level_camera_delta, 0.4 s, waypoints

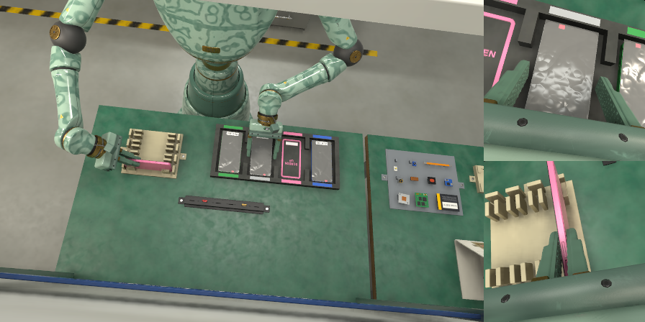R -268 1060 380, 70 71 -5, -8 1 -100, 8. L 158 1107 438, -5 74 -68, -100 0 8, 84. Base. Camera 1131, 7 94 35, 100 -8 0

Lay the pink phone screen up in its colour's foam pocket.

R512408505507500502492 L481433510488520496500 B500500500
